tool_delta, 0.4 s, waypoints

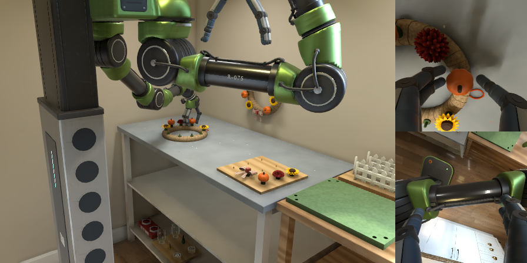R 85 20 807, -1 100 1, 90 1 -44, 126, tips 0 -75 146, 12 74 147, -12 74 147. L -26 526 1882, 0 100 0, 71 0 70, 52, tips 0 35 145, 12 -34 147, -12 -34 146. Base. Camera 1371, 0 30 96, 100 -1 0

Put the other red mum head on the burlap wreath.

R500500500500500499500 L491498457500500501501t500501500i500500500m500500500 B500500500
